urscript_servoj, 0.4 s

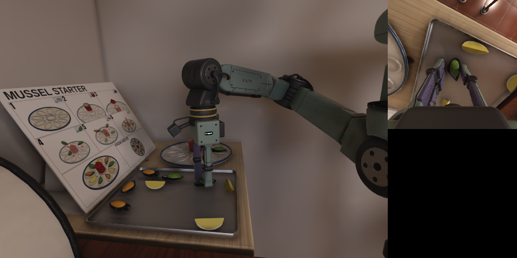R joints 76 105 -70 121 -67 99 27, 597 -75 27, 0 0 -100, -39 92 0, 35. Torso joints 582. Base. Camera 527 411 270, 18 -95 -24, -98 -18 -5
servoj([1.3179, 1.8312, -1.2190, 2.1143, -1.1671, 1.7221, 0.4750])
rq_move(182)
set_torso([0.582])
set_base([0.000, 0.000, 0.0000])

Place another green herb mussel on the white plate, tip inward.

servoj([1.3175, 1.8348, -1.2129, 2.1102, -1.1614, 1.7263, 0.4735])
rq_move(203)
